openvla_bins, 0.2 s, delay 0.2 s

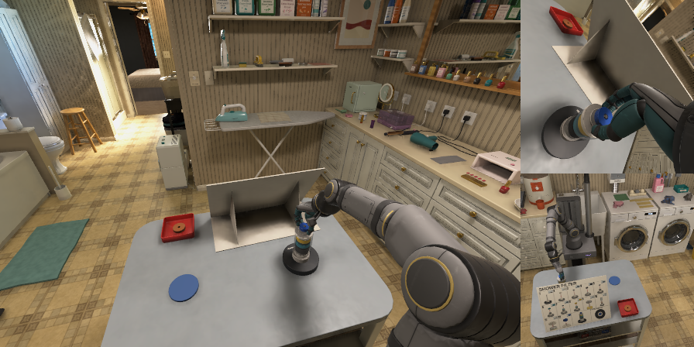R 138 168 730, 2 87 50, -47 -43 77, 35, tips 13 16 104, 18 63 106, 3 63 105. Base. Camera 1537, 0 -86 -51

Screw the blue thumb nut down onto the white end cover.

129 128 128 127 56 85 111 128 128 128 128 128 128 128 128 128 128 128 128
